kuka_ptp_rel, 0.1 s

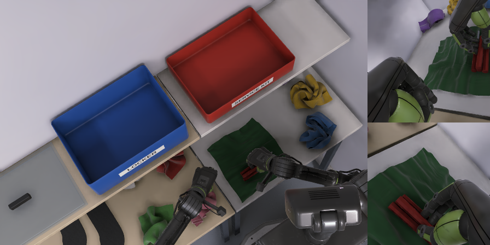R joints 6 18 -40 127 -2 -87 33, 365 -67 30, 0 1 -100, 98 20 0, 8, tips 16 35 125, 21 59 125, 4 56 125, -12 53 122, -28 54 109. L joints 65 60 -92 123 46 -27 24, 405 101 92, 14 -21 -97, -56 79 -26, 0, tips 21 -44 80, 17 -48 124, 7 -44 75, -10 -40 66, -22 -38 60. Torso joints 428. Base. Camera -57 321 1932, 36 -13 -92, -55 -83 -10

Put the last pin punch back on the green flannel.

R: PTP_REL {A1 0.11, A2 0.06, A3 0.01, A4 -0.12, A5 0.22, A6 0.03, A7 -0.17}
R: GRIP(0.0)
